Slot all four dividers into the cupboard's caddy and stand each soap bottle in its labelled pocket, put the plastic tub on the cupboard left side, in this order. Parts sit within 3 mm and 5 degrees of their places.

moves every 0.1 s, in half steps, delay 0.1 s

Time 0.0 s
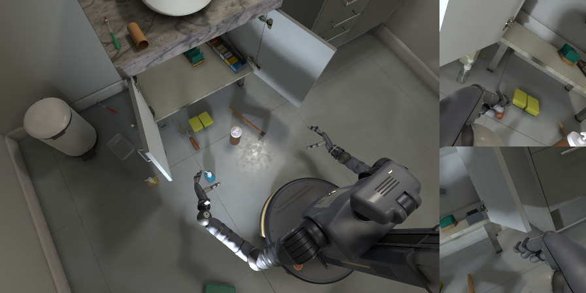C572 R638848381411541521511475596096t515488623i521606624m504606625r487607622l472604602e719801291 L490834316553540575583492445096t515512623i521394624m504394625r487393622l472396602e548814218

hold
Rm500498500
Ri498500500m500481499r500489501l500498501
Ri496500500m500456485r500458494l502476507
Ri495500500m502446462r502437467l506446496
Rm502461457r503451448l507440468
Ri498500500m502484470r502479458l505464455
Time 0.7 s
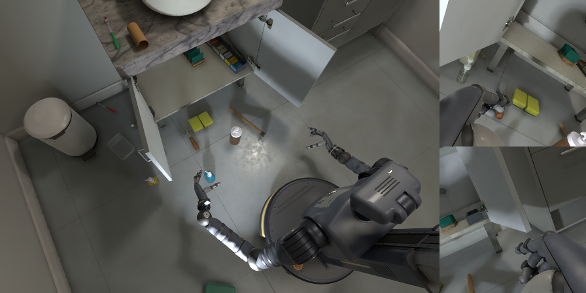C572 R638848381411541521511475596073t515488623i516604624m505547590r489542589l477548596e719801291 L490834316553540575583492445096t515512623i521394624m504394625r487393622l472396602e548814218

Rl501490466
Rm500499494
Rm500500496r500500498l500502495
R496502502500496502500r500500498l500501497 L512494497496502502500
R491508507502490504500r500500498l501500498 L530484493492506503500
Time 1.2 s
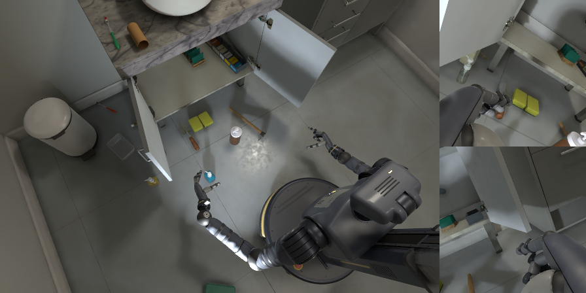C572 R638848381411541521511475596071t515488623i515606624m506544575r490539569l478539561e719801291 L490834316553541574583492445096t515512623i521394624m504394625r487393622l472396602e548814218

R477514514501480506500r500500498 L553470491487514507500
R461518519498472504500t500501500i500499500r500501498 L577458487483522511500
R451508516492472499500t500509502i500492502 L591452486485526515500
R444490505485476489500t500513501i500488501 L595452486489528517500
R441472487485488483500t500514501i500485501 L597454488493532517500
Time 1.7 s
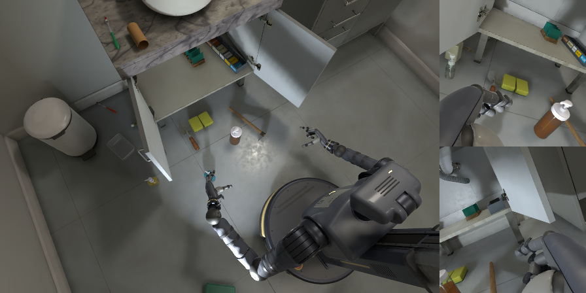C572 R626850384409541498489480597059t515496625i515597625m506544575r490540567l479539560e722797314 L512823312560557557572493431096t515512623i521394624m504394625r487393622l472396602e549811206

R439458469489504483500t500511500i500488500 L597454490499534516500
R451460466497512488500t500511500i500488500 L597454488505534516500
R470472474504514496500t500512500i500488500 L597456484507534515500
R487486487504512500500t500511500i500494500 L595458480511532513500
Rt500503500i500495500 L592458478515532509500e522494476
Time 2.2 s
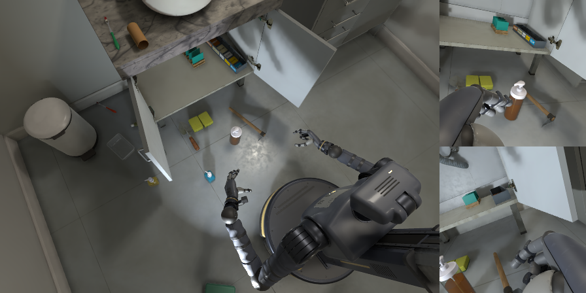C572 R616843377413549504495484599031t515515625i515578626m506544575r490540567l479539560e717803301 L539811308565565540548506412096t515512623i521394624m504394625r487393622l472396602e550807198

Rt500502500 L579464479516528505500
Rt500502500 L559472483512520503500
R498500500t500505499i500494499m500500499r500500499l500500499 L535484489508510499500
Rt501515497i501484497m500500497r500500497l500500498
Rt500501500i500501500m500499500r500500499l500501500
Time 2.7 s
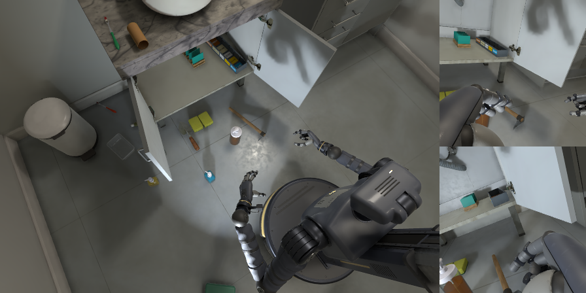C572 R616843377413549504496484599019t515522624i516569624m506544573r490540565l479539559e716803301 L553805304569563536534516407096t515512623i521394624m504394625r487393622l472396602e555806194

Ri499506501m500500501r500500501l500500501 L498500500500502500500
Rt499493501
L500500500
R500504500 L500504500
R500512500e502512500 L500512500e502514500
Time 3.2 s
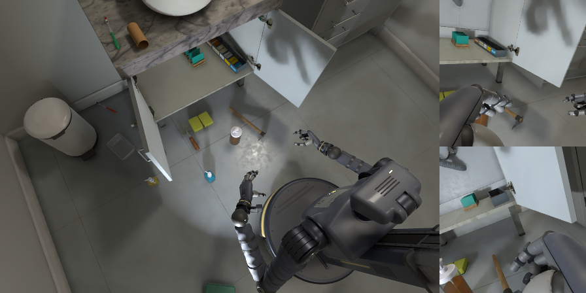C572 R616843377413549504496484599025t515519624i515575625m506544574r490540566l479539560e716803301 L553805304570563535533516407096t515512623i521394624m504394625r487393622l472396602e554806194

R500526500e502528500 L500526500e500530500
R500538500e502538500 L500536500e500540500
R500546500e500542500 L500546500e502540500
R500548500e498542500 L500550500e504540498
R500548500e498542500 L500548500e504540498
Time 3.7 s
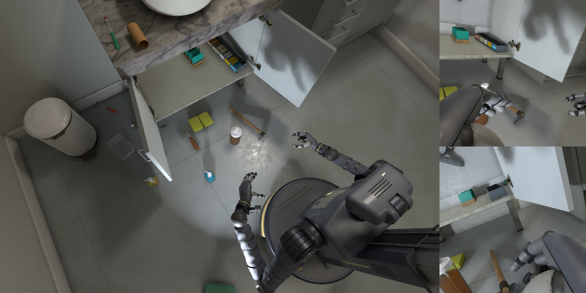C572 R616852377413549504496484599025t515518624i515575625m506544574r490540566l479539560e716811301 L553815303569563535533516407096t515512623i521394624m504394625r487393622l472396602e555814194

R500540500e500540500 L500540500e500540500
R500538500e502540500 L500538500e500540500
R500538500e500540500 L500538500e500540500
R500540500e500540500 L500540500e500540500
R500540500e500540500 L500540500e500540500
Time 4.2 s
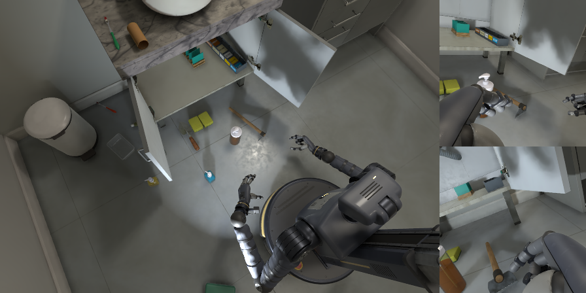C572 R616865377413549504496484599025t515518624i515575625m506544574r490540566l479539560e716824301 L553827304569563535533516407096t515512623i521394624m504394625r487393622l472396602e555827194

R500540500e500540500 L500540500e500540500
R500538500e502540500 L500538500e500540500
R500538500e502540500 L500538500e498540500
R500540500e500540500 L500540500e500540500
R500540500e500540498 L500540500e500540500
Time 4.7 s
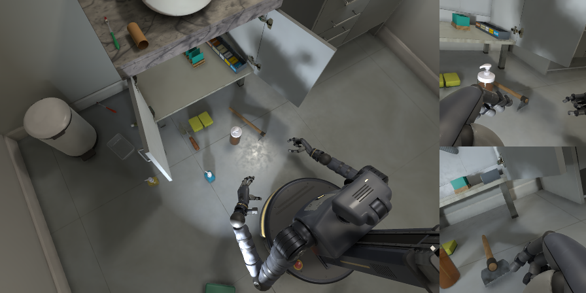C572 R616875377413549504496484599025t515518624i515575625m506544574r490540566l479539560e716833301 L553837303569563535533516407096t515512623i521394624m504394625r487393622l472396602e555836194

R500534500e502540500 L500534500e498540500
R500524500e506536499 L500524500e494540502
R500512500e504520500 L498512500e496522502
Le498506500
hold
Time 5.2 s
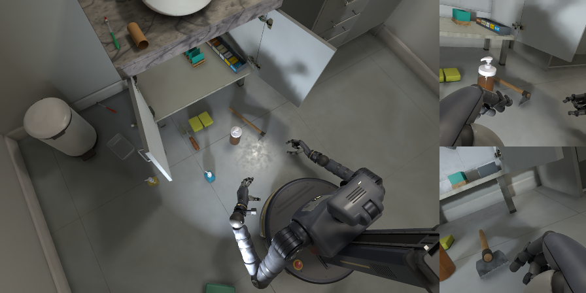C572 R616881377413549504496484599025t515518624i515575625m506544574r490540566l479539560e717843301 L553844304569563535533516407096t515512623i521394624m504394625r487393622l472396602e554846195

hold
R500502500
hold
B501500505
B503500515
B505500529
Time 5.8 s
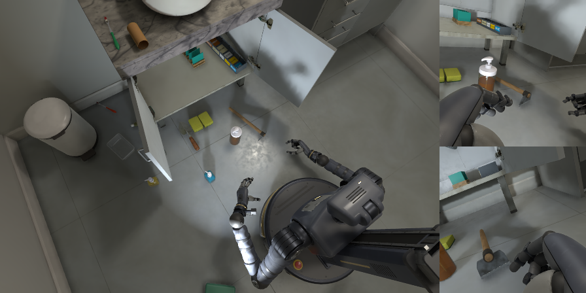C572 R614882377413549503495484599025t515518624i515575625m506544574r490540566l479539560e716842301 L552844303569563536534516407096t515512623i521394624m504394625r487393622l472396602e555845194

B507500542
R498500498 L500500498500498500500 B509500554
B511501563
R498500500 B512501569
B512501572
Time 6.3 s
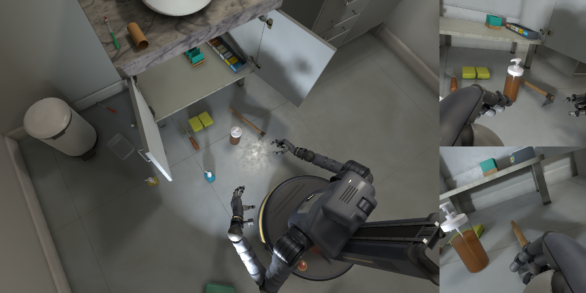C572 R588882376414549487476484596025t515518624i515575625m506544574r490540566l479539560e704843318 L541844291561563549551516416096t515512623i521394624m504394625r487393622l472396602e564845185

R500500500500498500500 B512501573
B512501573
B512501569
B511501562
B509501553
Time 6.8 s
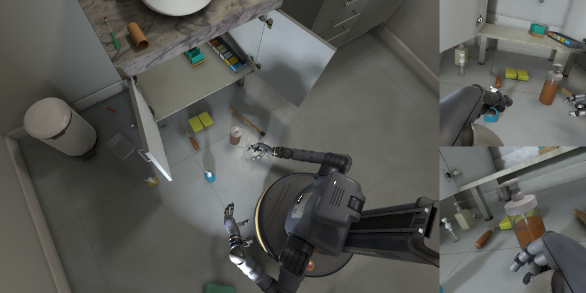C572 R552881365421549463450484585025t515518624i515575625m506544574r490540566l479539560e679842342 L530844270545563563572516433096t515512623i521394624m504394625r487393622l472396602e580845175

B507500542
B505500530
R502500502 L500500502 B503500517
R502500502500502500500
hold
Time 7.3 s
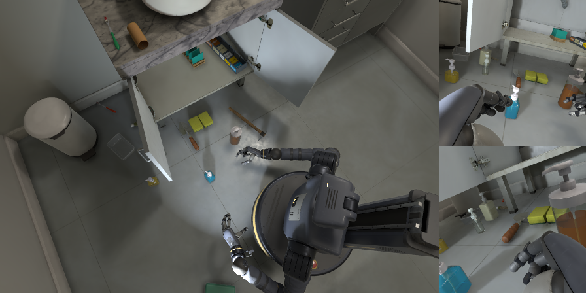C572 R538882357426549454441484579025t515518624i515575625m506544574r490540566l479539560e664842351 L527844261537563568580516442096t515512623i521394624m504394625r487393622l472396602e590846172

hold
hold
hold
R492502503494498502500
R482504504486494505500
R466508507480488506500
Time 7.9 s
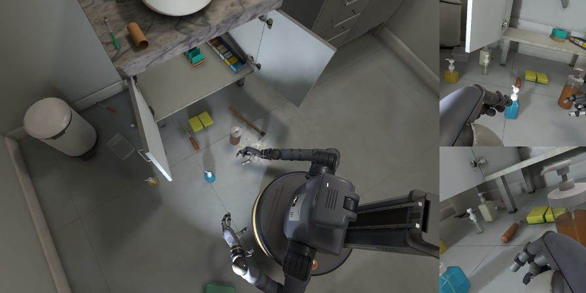C572 R537882358425546452440486579025t515518624i515575625m506544574r490540566l479539560e662842354 L527844261537563568580516442096t515512623i521394624m504394625r487393622l472396602e590846172

R454508508478480502500
R444502503482474496500
R440496497489472487500
R445490491498472482500
R450486484504474480500
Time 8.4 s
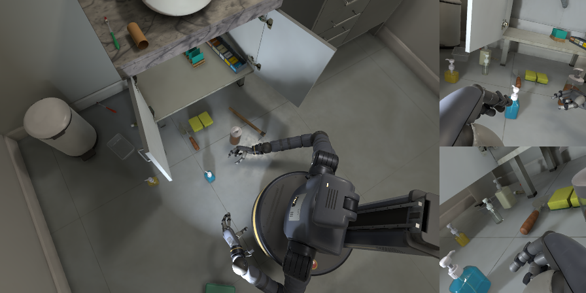C572 R523882357439540431425500566025t515518624i515575625m506544574r490540566l479539560e640830382 L527844261537563568580516442096t515512623i521394624m504394625r487393622l472396602e590846172

R452480476510478475500
R449476468516484473500
R450470458520496476500
R454468452521510482500e466532481
R470470454515520491500
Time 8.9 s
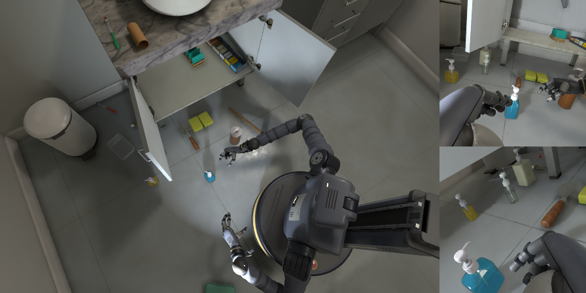C572 R510877348458559431419510558025t515518624i515575625m506544574r490540566l479539560e621822391 L527844261537563568580516442096t515512623i521394624m504394625r487393622l472396602e590846172

R487476469510526497500
R505484488506528503500
R520494500503530508500
R529502508501530510500
R527506508501528510500
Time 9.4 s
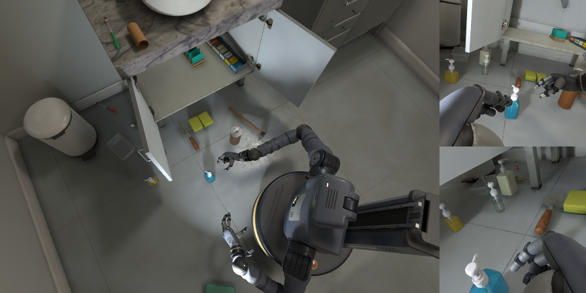C572 R509872344445564446434506575025t515518624i515575625m506544574r490540566l479539560e626834382 L527844261537563568580516442096t515512623i521394624m504394625r487393622l472396602e590846172

R512510501501526510500
R495516492501522508500
R483520485499518508500
R477518484499514506500e484532451
R481510488
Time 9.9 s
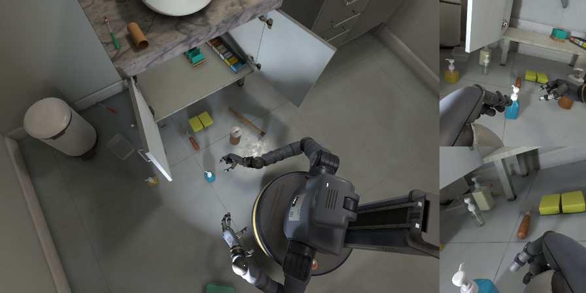C572 R510875344429558461452501588025t515518624i515575625m506544574r490540566l479539560e632846366 L527844261537563568580516442096t515512623i521394624m504394625r487393622l472396602e590846172

hold
hold
hold
R483510491
R464518483
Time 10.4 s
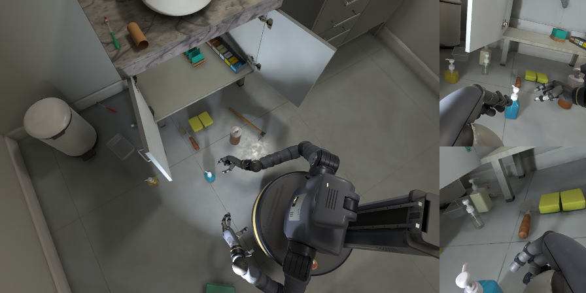C572 R507877342427558463455501589025t515518624i515575625m506544574r490540566l479539560e629849362 L527844261537563568580516442096t515512623i521394624m504394625r487393622l472396602e590845172

R454520476
R450520476
R454520478
R462518479
R466516481e466506483
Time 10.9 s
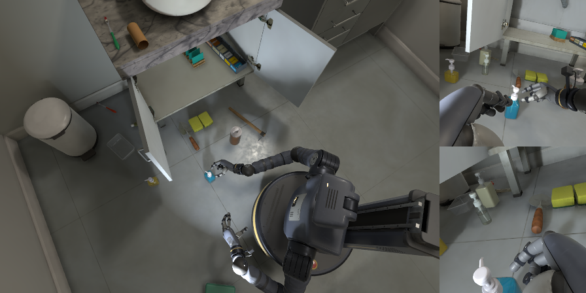C572 R495882336427557462454501589025t515518624i515575625m506544574r490540566l479539560e617853354 L527844261537563568580516442096t515512623i521394624m504394625r487393622l472396602e590845172

R471514484
R481506492
hold
R500500500
Rt500505500i500496500
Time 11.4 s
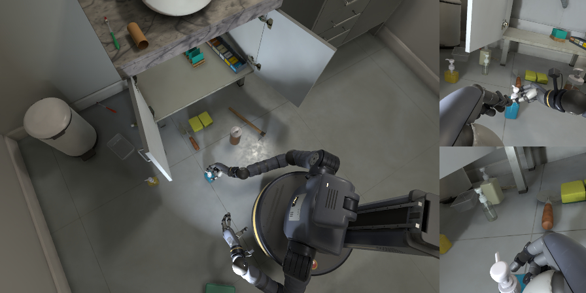C572 R490885333427558462454501589025t515518624i515575625m506544574r490540566l479539560e613853352 L527844261537563568580516442096t515512623i521394624m504394625r487393622l472396602e590846172

Rt500506500i500495500
Ri500495500
Rt500504500i500495500
Rt500504500i500495500
Ri500495500
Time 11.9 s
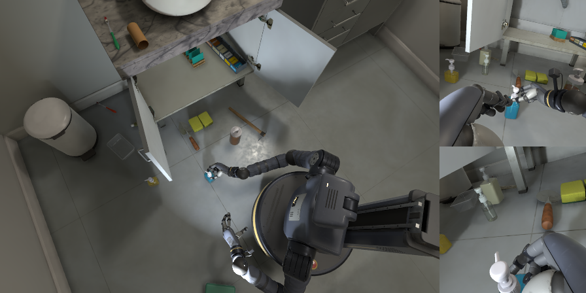C572 R490885333427558462454501589016t515525624i515569626m506544574r490540566l479539560e613853352 L527844261537563568580516442096t515512623i521394624m504394625r487393622l472396602e590846172

Rt500504500i500495500
Rt500504500i500494500
Rt500501499i500497499
Rt501506499i501493498m500500499r500500498l500500499
Rt501511497i502489496m500500497r500500497l501500497
Rt501513496i502488496r500500497
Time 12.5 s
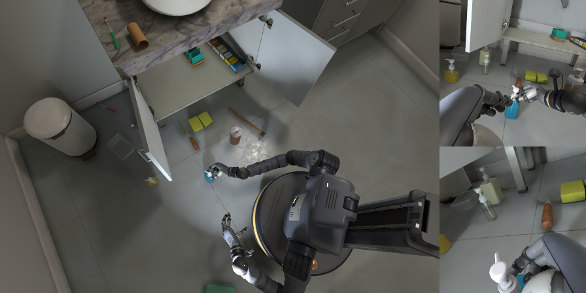C572 R490885333427558462454501589011t515527624i515564625m506544573r490540565l478539559e613853352 L527844261537563568580516442096t515512623i521394624m504394625r487393622l472396602e590846172

Rt501514496i502487496m500500497r500500497l501501497
Rt501511497i501490497m500500497r500500497
Rt500507499i500494499m500500497r500500497l501500498
Rt500506499i500495499m500500497r500500497l500500498
Rm500500497r500501498
Rt501506499l500501499
Rr500502499l500501499 Lr500502500
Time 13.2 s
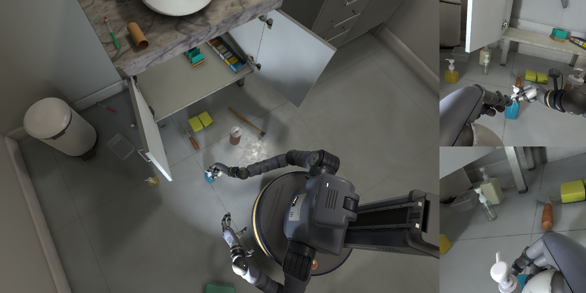C572 R490885333427557462454501589011t515528624i515564625m506544567r490540559l479540554e613853352 L527844261537563568580516442096t515512623i521394624m504394625r487393622l472396602e590846172

Li501500500m501500500r500520501l501508504
Li502500500m502500500r501551487l503537506
Li502500500r502561457l507561486
Lr502540448l506552460
Ll504524456
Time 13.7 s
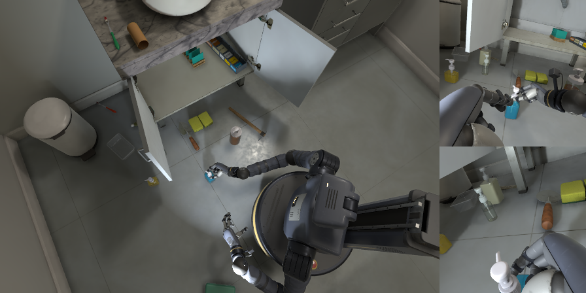C572 R490885333427557462454501589011t515528624i515564625m506544566r490542559l479541553e613853352 L527844261537563568580516442096t515512623i523395624m506394625r489459582l479458588e590846172

Lr501501488l501504475
Lr500500498
L500498502t500496501i500507501m500504500r500500496l500499495
R500496500 L497496508496498494500t500488501i500515501m500512500
R500492500 L489490517491494489500i501514500m500512500r500500498
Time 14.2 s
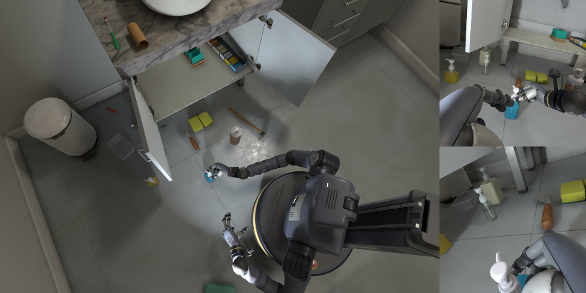C572 R490885333427558462454501589011t515528624i515564625m506544566r490542559l479541553e613853352 L527844261538563568580515442096t515510624i523400625m506397625r490460567l479461561e590846172

R500482500 L478482530485488485500t500487500i501511500m500512500
R500468500t501508498i501493498 L470474545481486486500t500488500i500512500m500512500
R502452500t501509498i501492498m500501499r499501499 L464476551486488495500t500487500i500513500m500512500
R506436498500502502500t502510497i502490497m500501498r499501498l500501499 L464486547492490503500t500487500i500512500m500512500
R508420495500504502500t503511497i502489497m500501498l500501498e493492515 L476510522499492508500t500489500i500512500m500512500
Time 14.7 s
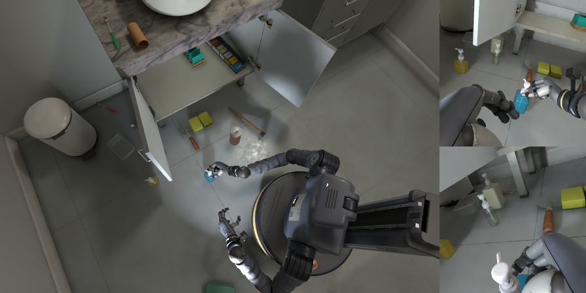C572 R490874333427557463455500589011t514528624i515564625m506545565r490543558l478541553e613853354 L519839273536568563587500450051t515487624i524424625m506419625r490460566l479461560e569850180

R507410493500504500500t503512497i502488497m500500498e487490515 L492532495505494514500t500490500i500512500m501512500
R509400491500504500500t502513497i502487496e481490514 L508544471511496517500t500491500i500511500m501512500
R513396491500502500500r500501499e477490514 L517540460517498517500t500490500i500506500m500510500
R513394493500498500500e471486518 L523510462523496514500t500491500m500506500
R513392493500494500500e466482521 L524478472527496510500t500496500m500503500
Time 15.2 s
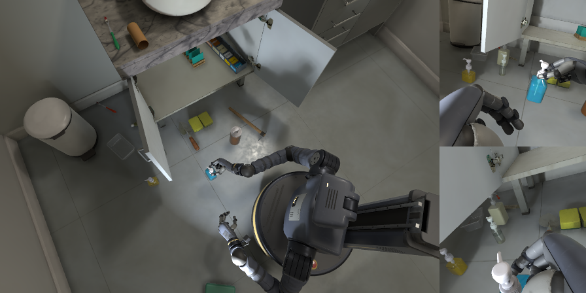C572 R494848331426557465457500590010t515528624i516563625m506545563r490543556l478542551e608850358 L520846267525564573587518455020t515471624i524437626m506436626r490460566l479461560e589847174

R515390491500490500500e462476525 L523460484530496503500t500500499i500501500
R515392491500486500500e458472528 L517458491532496497500t500495498i499504499m500504498r500499499l500500499
R515392491500484500500e456468530 L512466497528496494500t500498500i500501500m500501500r500499500l501500500
R517392491500480500500e453462532 L508478499520496494500t500495499i500502499m500503499r500500499l501500500
R519394492500478500500e455458534 L504488500510498495500t501490497i499505498m499505498r500500497l500500498
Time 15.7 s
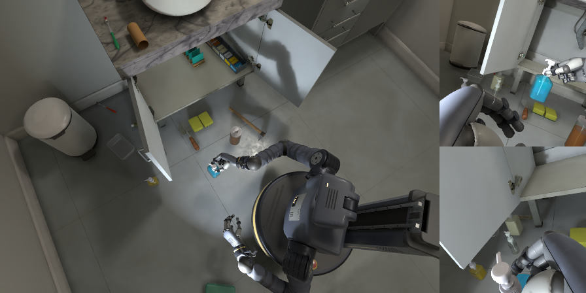C572 R498821328431557457447500585010t514528624i516563625m506545563r490543556l478542551e599844364 L524837265522544587589527464014t515468624i524440625m507439625r490459566l479461559e599844173

R524400494500476500500e459456534 L502496500504500498500t500502501i500498501m500498501r500500501l500500501
R528410494500476500500e467456533 L500500500i500496501m500496501r500500501l500500501
R532422495500476500500e477460532 Lt499506502i501496501
R538444499500476500500
R540470503500478500500
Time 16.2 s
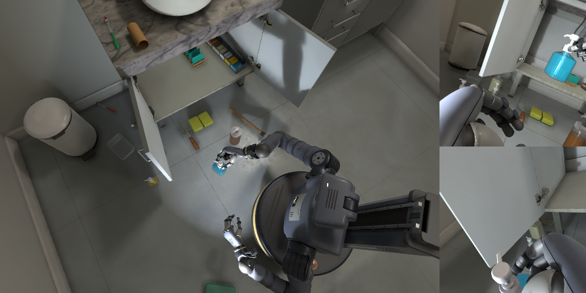C572 R507796326443558441428500569010t514528624i516563625m506545563r490543556l478542551e589831374 L524836265522542588590527465016t515468624i524438625m506437625r490460566l479461560e601844174

R542502502500478500500
R544530502500476500500t503513496i501488496
R544552498498474500500
R539566491498474500500
R532570479500476502500
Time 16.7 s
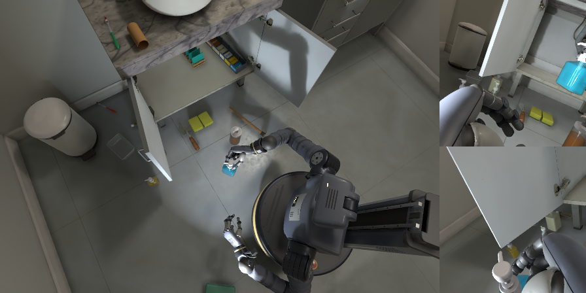C572 R518803326457557431415501553010t515529624i515563625m506545563r490543556l478542551e603834378 L524836265522542588590527465016t515468624i524438625m506437625r490460566l479461560e601844174

R525566468500478502500
R517556460500480500500
R511544459500482498500
R505528463500488500500
R502516472500492500500
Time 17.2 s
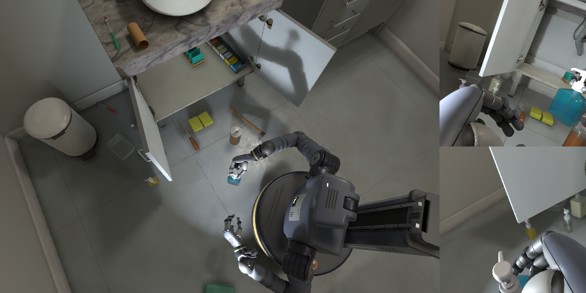C572 R524819315470557424407500536010t516529624i515563625m506545563r490543556l478542551e619840374 L524836265522542588590527465016t515468624i524438625m506437625r490460566l479461560e601844174

R500508482
R499502490500498500500
hold
hold
R498498500
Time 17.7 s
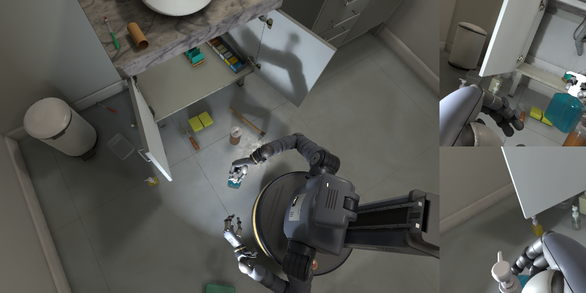C572 R524821312472557423406500534010t515529624i515563625m506545563r490543556l478542551e618841373 L524836265522542588590527465016t515468624i524438625m506437625r490460566l479461560e601844174

hold
hold
hold
B502500497
B504500495
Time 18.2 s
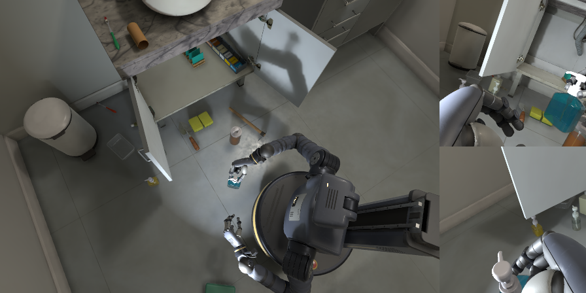C572 R523820312472557423406500534010t516529624i515563625m506545563r490543556l478542551e617841373 L524836265522542588590527465016t515468624i524438625m506437625r490460566l479461560e600844174

B504500495
hold
B501500499
B501500498
B502500497
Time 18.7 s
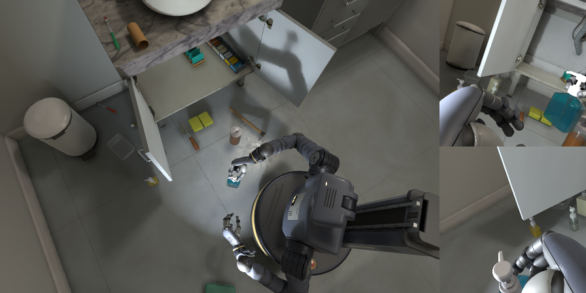C572 R523820314471557423406500535010t516529624i515563625m506545563r490543556l478542551e617841374 L523836266523542588589527464016t515468624i524438625m506437625r490460566l479461560e598844174

B503500497
B503500496
B504500495
B504500494
B505500494
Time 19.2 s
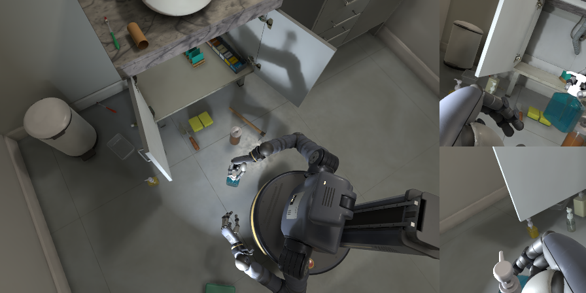C572 R522821316470557424407500536010t516529624i515563625m506545563r490543556l478542551e618841374 L521836269524542588589527462016t515468624i524438625m506437625r490460566l479461560e596844175

B506500493
B506500492
B506500491
Rt501513497 B507500491
B508500490
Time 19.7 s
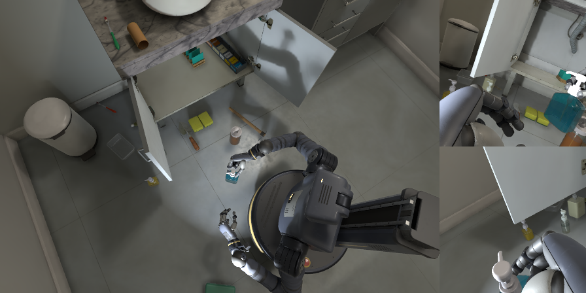C572 R521820320468557425408500539010t515529624i515563625m506545563r490543556l478542551e618841375 L519836273527542587587527460016t515468624i524438625m506437625r490460566l479461560e590844177

B508500490
B508500489
B509500489
B510500488
B510500488
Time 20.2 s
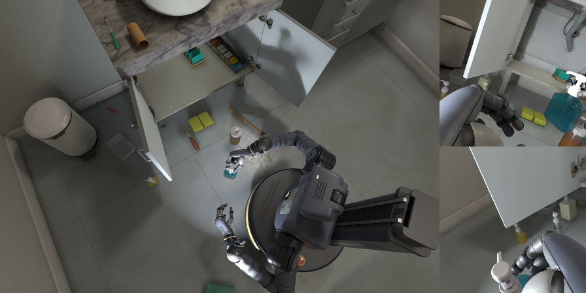C572 R519821326465557426410500543010t515529624i515563625m506545563r490543556l478542551e618841377 L515836279531542586586527456016t515468624i524438625m506437625r490460566l479461560e583844180

B510500487
B510500487
B510500487
B510500487
B510500486
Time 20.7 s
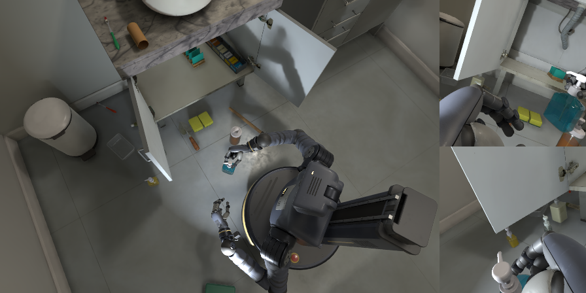C572 R517821333461557428412500547010t515529624i515563625m506545563r490543556l478542551e619841379 L511836286535542584584527452016t515468624i524438625m506437625r490460566l479461560e574844184

B511500486
B511500486
B511500486
B511500486
B511500486
